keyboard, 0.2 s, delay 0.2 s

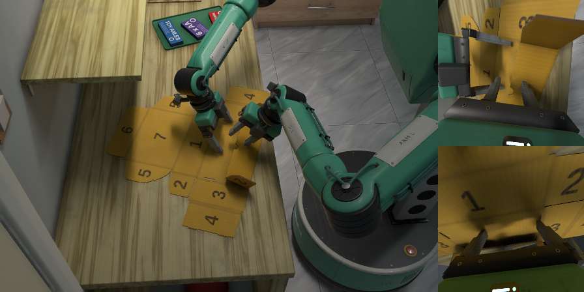R 18 1030 875, 43 90 -11, 25 0 97, 110. L 65 1003 843, -54 83 15, 80 56 -21, 45. Base. Camera 1048, 0 78 63, 100 0 0

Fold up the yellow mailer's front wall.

L> d14 r13 s4
